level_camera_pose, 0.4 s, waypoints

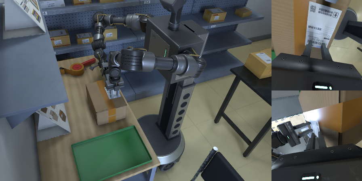R -118 967 1098, 35 45 -82, -18 89 42, 12. L -72 981 990, 0 100 0, 92 0 38, 30. Base. Camera 1123, 4 68 73, 100 -6 0
R471742524535545418482589542012 L482745498500600500592500538030 B500500500

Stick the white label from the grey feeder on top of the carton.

R465738539535545418482589542040 L481744501500600500592500538030
